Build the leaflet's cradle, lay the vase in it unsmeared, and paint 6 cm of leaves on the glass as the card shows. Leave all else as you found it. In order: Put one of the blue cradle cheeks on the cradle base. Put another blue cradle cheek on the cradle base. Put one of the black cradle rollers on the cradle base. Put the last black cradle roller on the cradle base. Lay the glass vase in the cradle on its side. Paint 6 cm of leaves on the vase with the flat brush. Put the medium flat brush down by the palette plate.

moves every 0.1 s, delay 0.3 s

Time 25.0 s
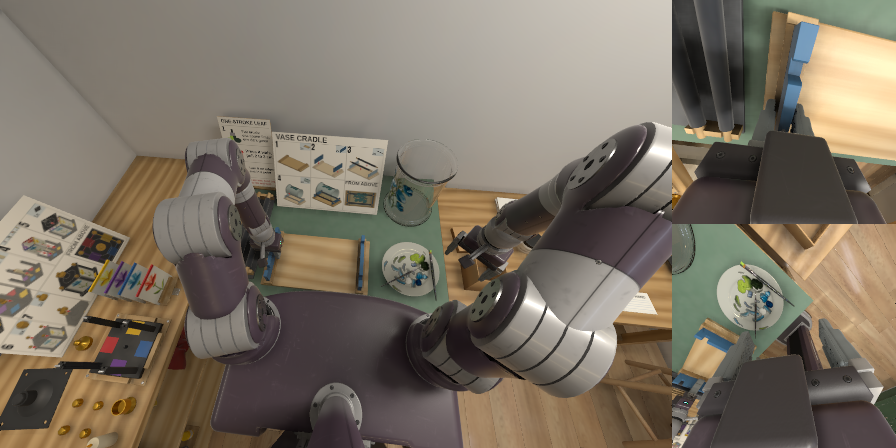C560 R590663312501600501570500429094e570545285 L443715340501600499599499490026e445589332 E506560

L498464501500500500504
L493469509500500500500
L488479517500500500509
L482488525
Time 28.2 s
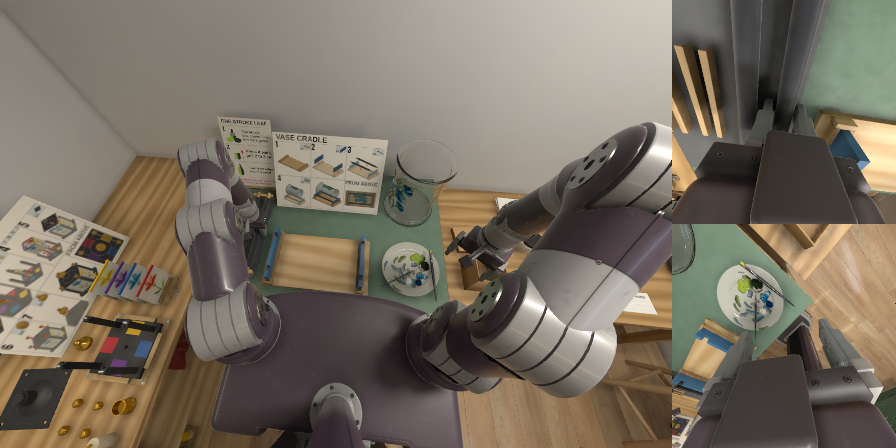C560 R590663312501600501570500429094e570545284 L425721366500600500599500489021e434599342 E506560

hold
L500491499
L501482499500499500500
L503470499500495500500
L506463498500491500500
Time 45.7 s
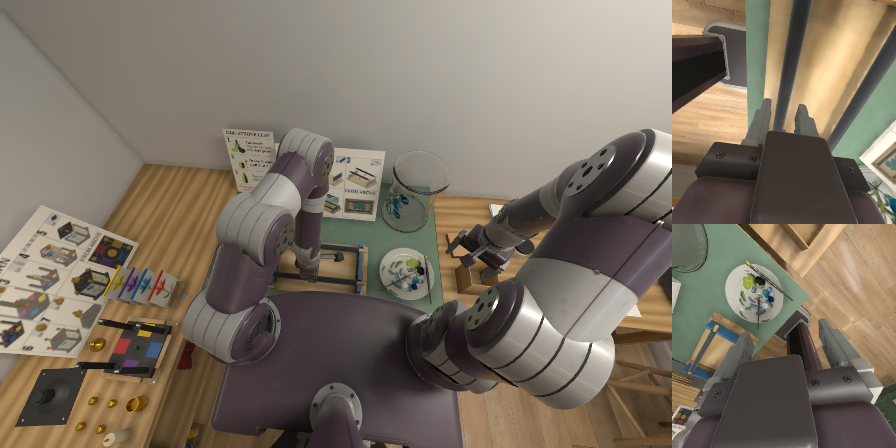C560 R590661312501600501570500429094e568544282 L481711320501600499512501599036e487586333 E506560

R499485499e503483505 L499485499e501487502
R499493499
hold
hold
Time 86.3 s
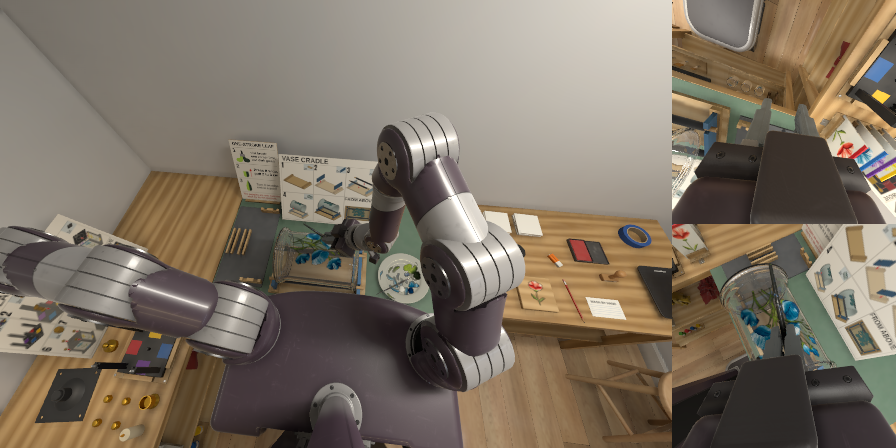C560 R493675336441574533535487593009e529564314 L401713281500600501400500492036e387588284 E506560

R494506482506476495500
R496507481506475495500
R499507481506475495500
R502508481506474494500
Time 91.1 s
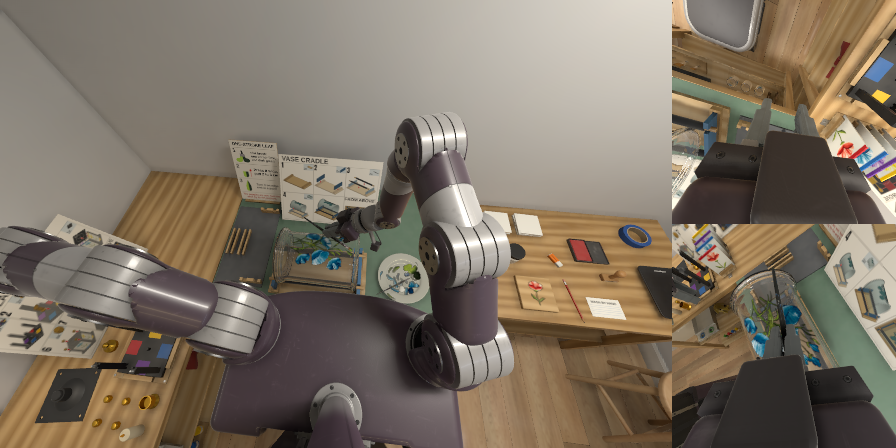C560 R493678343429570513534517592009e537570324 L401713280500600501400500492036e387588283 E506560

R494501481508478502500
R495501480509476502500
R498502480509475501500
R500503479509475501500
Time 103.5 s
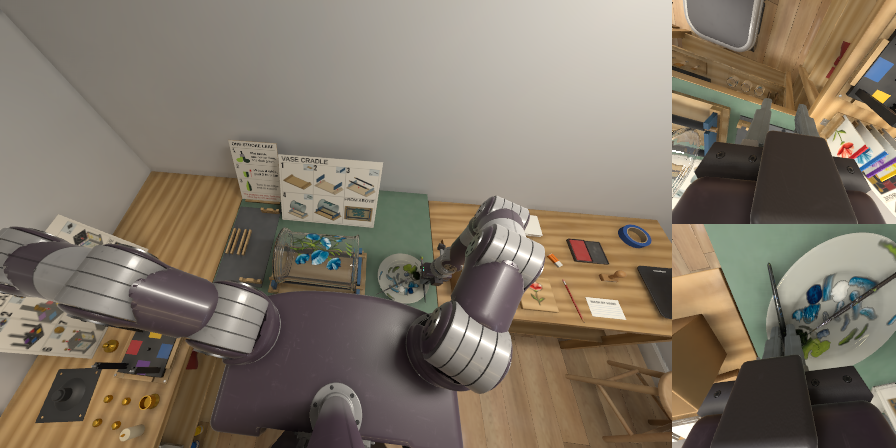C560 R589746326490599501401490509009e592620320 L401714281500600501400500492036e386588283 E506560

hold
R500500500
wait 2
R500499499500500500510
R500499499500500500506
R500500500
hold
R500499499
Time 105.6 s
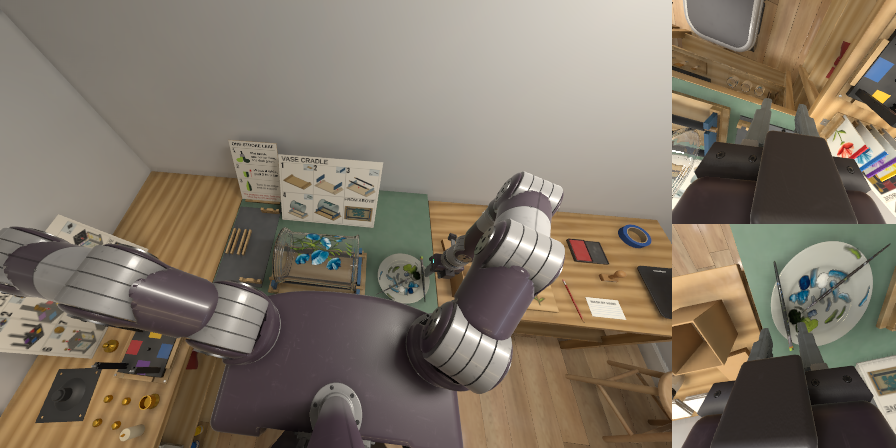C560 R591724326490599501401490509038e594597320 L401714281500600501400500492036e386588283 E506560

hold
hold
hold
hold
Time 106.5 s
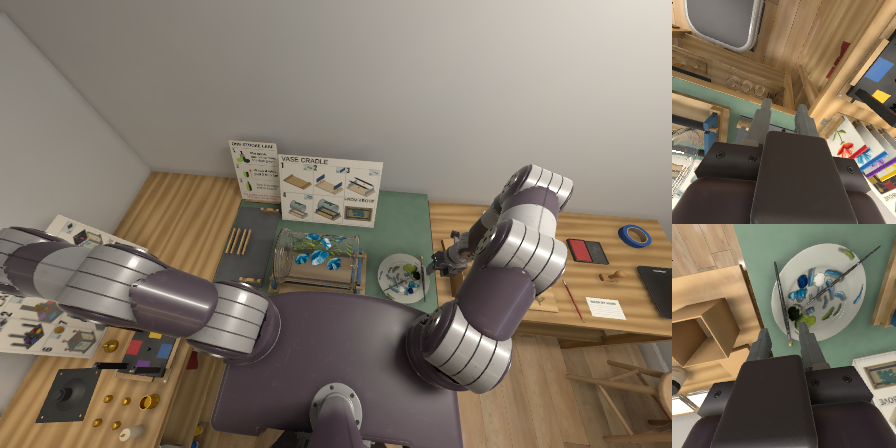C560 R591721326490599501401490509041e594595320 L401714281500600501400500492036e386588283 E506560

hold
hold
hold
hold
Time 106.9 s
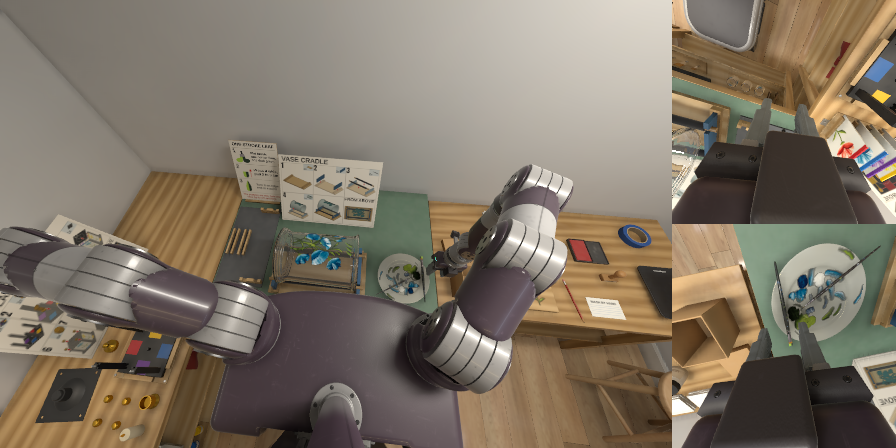C560 R591721326490599501401490509041e594595320 L401714281500600501400500492036e386588283 E506560

hold
hold
hold
hold
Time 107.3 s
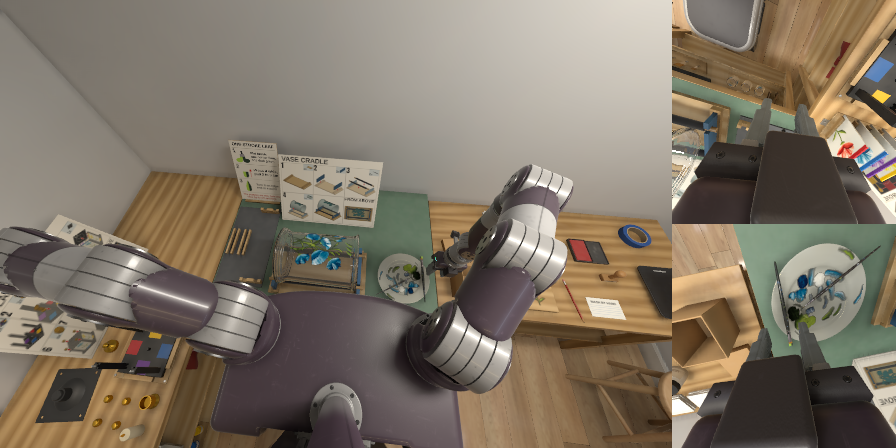C560 R591721326490599501401490509041e594595320 L401714281500600501400500492036e386588283 E506560

done
